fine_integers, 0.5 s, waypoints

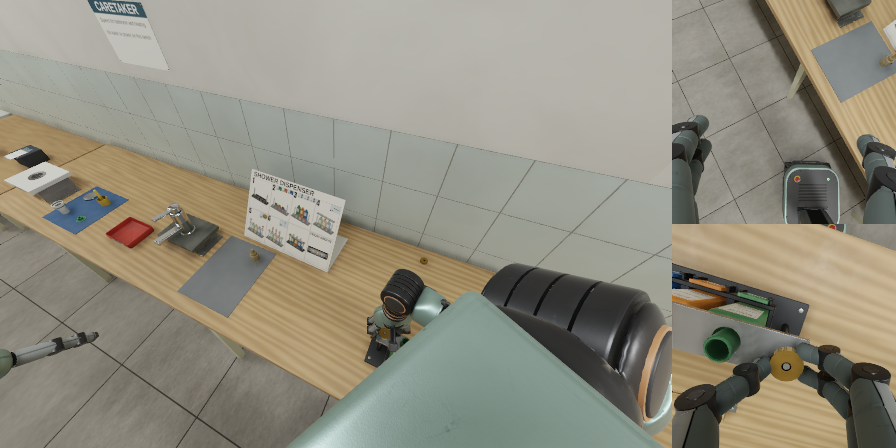R 240 -301 973, 0 0 -100, 65 76 0, 20, tips 0 -18 145, 12 18 146, -12 18 146. L 500 301 1207, 42 -6 -91, -2 -100 5, 126, tips 0 75 145, 12 -74 147, -12 -74 147. Base. Head -35 47. Camera 116 -46 1677, 56 -39 -73, -58 -82 0
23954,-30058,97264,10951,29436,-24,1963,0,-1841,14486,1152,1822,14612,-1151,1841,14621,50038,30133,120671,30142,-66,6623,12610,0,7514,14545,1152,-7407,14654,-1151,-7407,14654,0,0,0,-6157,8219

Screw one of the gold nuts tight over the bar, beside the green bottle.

23988,-29929,97192,25102,18825,-7,464,0,132,13617,1151,374,14103,-1152,307,14036,50063,30164,120651,30140,-67,6635,12610,0,7516,14543,1151,-7410,14652,-1152,-7410,14652,19,2,2,-6156,8219
